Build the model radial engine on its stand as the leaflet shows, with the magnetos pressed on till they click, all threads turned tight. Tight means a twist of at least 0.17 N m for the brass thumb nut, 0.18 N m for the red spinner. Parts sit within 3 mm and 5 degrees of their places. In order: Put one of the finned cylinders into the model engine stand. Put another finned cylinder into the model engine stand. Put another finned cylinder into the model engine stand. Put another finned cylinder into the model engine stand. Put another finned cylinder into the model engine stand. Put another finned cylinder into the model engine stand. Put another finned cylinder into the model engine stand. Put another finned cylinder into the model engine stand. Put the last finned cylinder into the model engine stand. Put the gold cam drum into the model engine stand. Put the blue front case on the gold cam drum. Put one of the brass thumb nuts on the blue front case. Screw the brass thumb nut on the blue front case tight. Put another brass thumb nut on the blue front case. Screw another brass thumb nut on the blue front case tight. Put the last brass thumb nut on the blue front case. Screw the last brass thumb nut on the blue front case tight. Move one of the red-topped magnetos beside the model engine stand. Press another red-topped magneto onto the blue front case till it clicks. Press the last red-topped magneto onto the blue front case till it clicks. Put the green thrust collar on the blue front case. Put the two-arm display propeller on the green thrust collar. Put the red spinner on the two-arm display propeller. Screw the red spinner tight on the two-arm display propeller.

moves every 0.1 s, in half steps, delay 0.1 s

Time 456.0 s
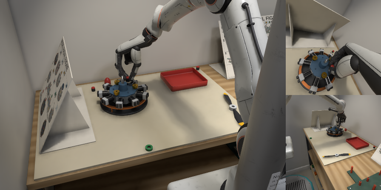C531 R482624499493599492408497539007t522553677i534580677m509582678r486560580l469559572e551521406

hold
hold
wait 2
R504498500
hold
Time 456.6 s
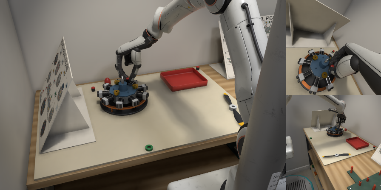C531 R482625499493599492408497538007t522553677i534580677m509582678r486560580l469559572e551521407

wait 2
R500500500
R498502500500500502500
R498504500
R500504500
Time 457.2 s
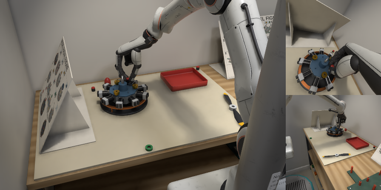C531 R482625499492599492408496538007t522553677i534580677m509582678r486560580l469559572e551521407

R502504498
R502504498
R502504498
R502504500
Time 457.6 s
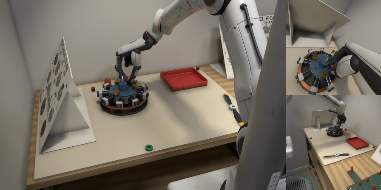C531 R481627499492599491408496538007t522553677i534580677m509582678r486560580l469559572e550522408

hold
hold
hold
R502500498
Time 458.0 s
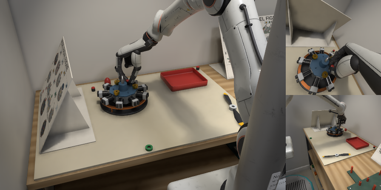C531 R481628499492599492408496538007t522553677i534580677m509582678r486560580l469559572e550522408

R500504498
R500506498
R502504498
R502504498
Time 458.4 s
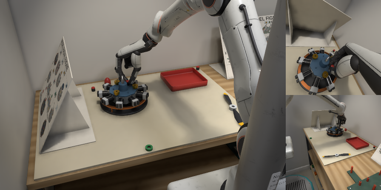C531 R481629499492599492408496539007t522553677i534580677m509582678r486560580l469559572e550523408

R502508498
R502508498
R502510498
hold
hold
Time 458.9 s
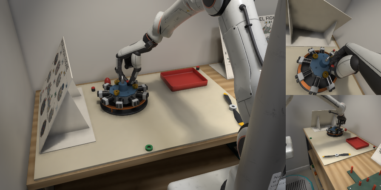C531 R481629499492599492408495539006t522553677i534579677m509582678r486560580l469559572e550523409

R502504498
R502500498
R502498498
R502496498
R502494498
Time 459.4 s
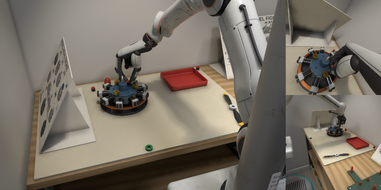C531 R481629499492599492408496539007t522553677i534580677m509582678r486560580l469559572e550523408

hold
R502494498
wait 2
Rt500509497i499496499m500494497r500501499
Rt500503499i500499500m500498499
Rt500499500i500501500m500501500r500499500
Rt500499500m500501500r500499500
Rt500498500i500502500m500502500
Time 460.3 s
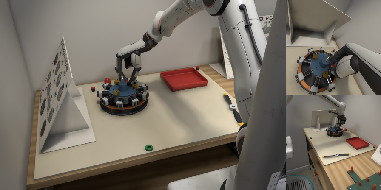C531 R481628499492599492408496539009t522552677i534581678m509583678r486560579l469559572e550522408

Rt500498500i500502500m500502500
Rt500494500i500506500m500505500r500500502l500499502
Rt500493500i500506500m500505500r500499502l500500504
Ri500505500m500503499r500498508l500498504
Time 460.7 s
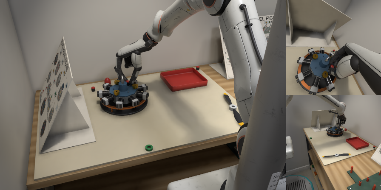C531 R481628499492599492408496539015t522549677i534584678m509587678r486560580l469559573e550522408

Rr500498506l501497508
R502494498
R502476498r500500503l500501504
R506458502500502500500r500500503l501500503
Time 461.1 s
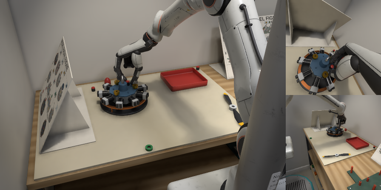C531 R481628499492599492408496539024t522544677i534588678m509589677r486557587l469556581e550522408

R527456517500512500500
R554470535502524498500r499500503
R576488552502534498500r499500503l500499501
R587504562502540498500r500500503
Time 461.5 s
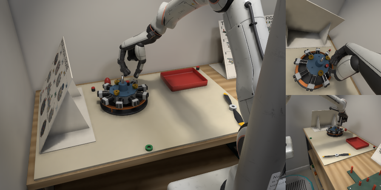C531 R487620504492599493412496547024t522544677i534589678m509589677r486557591l470556584e553519405

R593514566502542498500r500500502
R595514566504544498500
R597514567504546496500
R595514564502544496500
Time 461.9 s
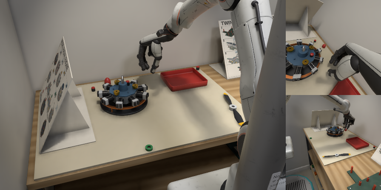C531 R507622519491600497431496573024t522544677i534589678m509589677r486557594l469555585e559519407

R593514566504544496500
R593514568504544494500
R595516568502544494500
R595514568502544494500
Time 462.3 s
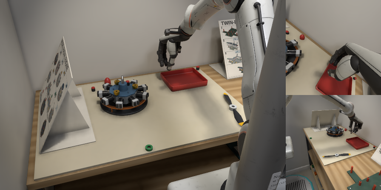C531 R528626534493600500459497591024t522544677i534589678m509589677r486557594l469555585e562522411

R593514566504544494500
R589512566504544494500
R589514566502542494500
R583512562502540494500
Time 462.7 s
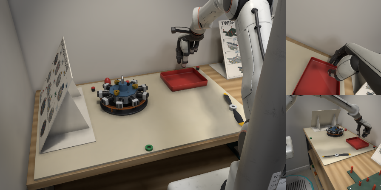C531 R548629549495600502492498600024t522544677i534589678m509589677r486557594l469555585e565529418

R577512556502538494500
R568510549502532494500
R556508541502526494500
R545506532502522496500
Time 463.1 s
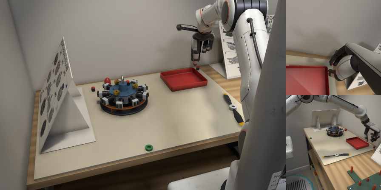C531 R566632562498600502520498598024t522544677i534589678m509589677r486557594l469555585e568540427

R533504524502516496500
R521504517500512496500
R510500508
hold
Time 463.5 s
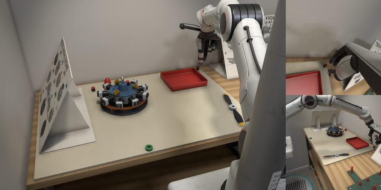C531 R573634568500600502532498595024t522544677i534589678m509589677r486557594l469555585e569548432

hold
hold
hold
hold
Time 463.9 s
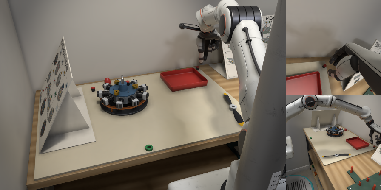C531 R574634568501600502533497594024t522544677i534589678m509589677r486557594l469555585e569549432

hold
R498498498
hold
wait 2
R490508508t500499500i500502500m500501500
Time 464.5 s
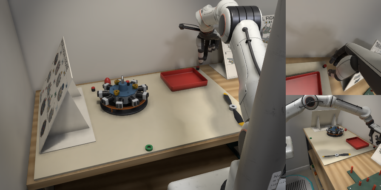C531 R574634568501600502533497594024t522544677i534589678m509589677r486557594l469555585e568549432

R481518517
R481532517
R487536511
R492536506
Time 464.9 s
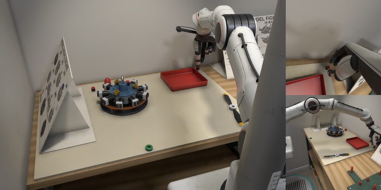C531 R570639572501600502533498594026t522543677i534590678m509590678r486557594l469555585e567555435

R496528502
R500522498
R500516496
R500508498
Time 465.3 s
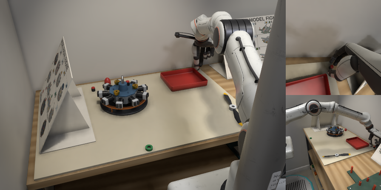C531 R570646572501600502533498594026t522543677i534590678m509590678r486557594l469555585e567559437

R500500498
hold
hold
Rt500504500i500498500m500498500
Rt500506500i500496500m500496500
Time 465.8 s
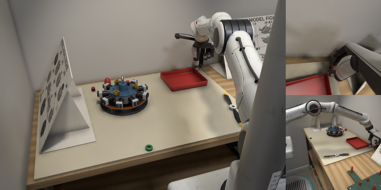C531 R570647572501600502533497594026t522543677i534590678m509590678r486557594l469555585e567559437

hold
Rt500505500i500496500m500496500
Rt500505500i500496500m500496500
Rt500505500i500496500m500496500
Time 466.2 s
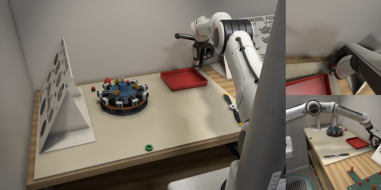C531 R570646572501600502533497594015t522550677i534586678m509586678r486557594l469555585e567559437

Rt499505500i500496500m500496500
Rt499500499i500496500m500501500
Ri500495500
Ri500495500
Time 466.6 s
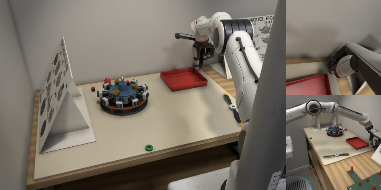C531 R570646572501600502533497594010t521551677i534581678m509584678r486557594l469555585e567559437

Rt501507498i499499499m500497499r500500499
Rt501511498i499498499m500495499r500500496l501501497
R500494498t501508499i499500499m500496499l501501496
R500474498t500507499i499497499m500496499r500500496
